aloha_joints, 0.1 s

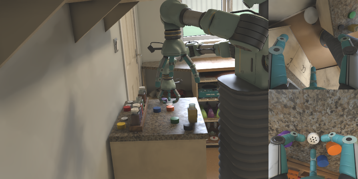R joints 81 65 -93 115 -128 98 121, 421 -341 21, 0 0 -100, 18 98 0, 46, tips 0 -32 133, 27 15 132, -27 16 133. L joints 121 40 -96 93 -111 128 -81, 483 223 317, 0 0 -100, 0 -100 0, 142, tips 0 82 147, 71 -41 147, -71 -41 147. Torso joints 368. Base. Camera 660 1161 568, -2 -96 -28, -99 5 -10
[2.111, 0.693, -1.680, 1.619, -1.941, 2.235, -1.419, 1.00, 0.000, 0.082, 0.147, 0.071, -0.041, 0.147, -0.071, -0.041, 0.147, 1.415, 1.132, -1.617, 2.006, -2.236, 1.715, 2.110, 0.33, 0.000, -0.032, 0.133, 0.027, 0.015, 0.132, -0.027, 0.016, 0.133, 0.368, 0.000, 0.000, 0.000]

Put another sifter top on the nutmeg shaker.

[2.111, 0.693, -1.680, 1.618, -1.941, 2.235, -1.419, 1.00, 0.000, 0.082, 0.147, 0.071, -0.041, 0.147, -0.071, -0.041, 0.147, 1.394, 1.129, -1.619, 2.000, -2.243, 1.696, 2.117, 0.30, 0.000, -0.029, 0.132, 0.026, 0.015, 0.132, -0.026, 0.015, 0.133, 0.368, 0.000, 0.000, 0.000]
